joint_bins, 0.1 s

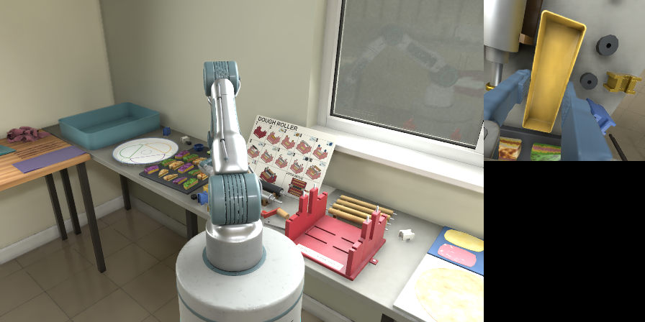R joints 25 51 97 0 33 -45, 552 -239 19, -1 0 -100, -35 94 1, 55. Torso joints 214. Base. Camera -671 417 838, 76 -48 -43, -53 -85 0

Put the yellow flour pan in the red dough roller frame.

128 126 128 128 130 128 144 128 128 128 128
